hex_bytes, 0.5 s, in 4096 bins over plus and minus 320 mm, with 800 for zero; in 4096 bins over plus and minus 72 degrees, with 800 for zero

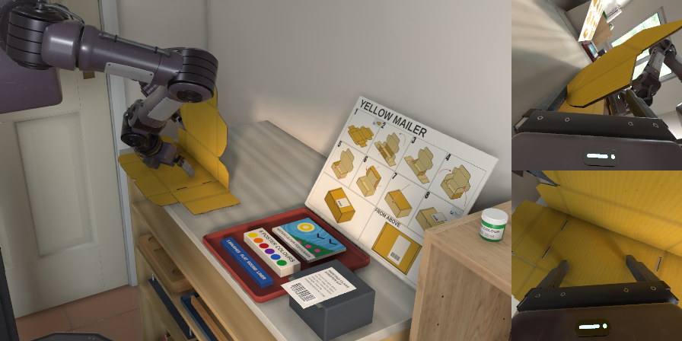R -226 730 1527, 35 75 56, 85 0 -53, 110. L -218 632 1646, 48 17 -86, -47 -78 -41, 110. Base. Camera 748, 0 44 90, 100 0 0

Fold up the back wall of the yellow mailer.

80080080080080080000068685E82686778BAB7000800800800
